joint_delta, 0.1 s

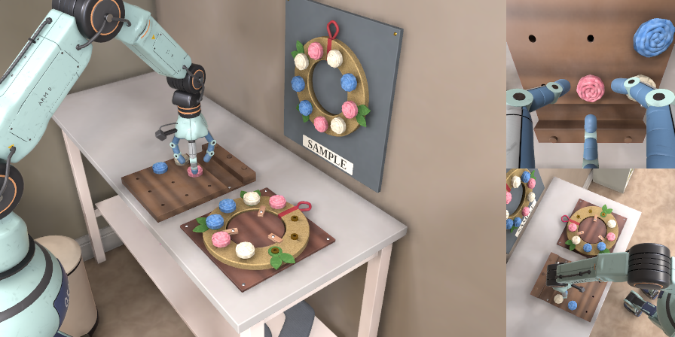R joints -38 37 94 -8 42 -37, 404 332 38, 0 0 -100, 17 99 0, 59, tips 0 -37 146, 33 19 147, -32 19 147. Torso joints 256. Base. Camera 253 -860 790, 22 81 -55, 96 -27 -2

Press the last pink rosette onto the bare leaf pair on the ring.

R500499502502497498501i500500500m500500500
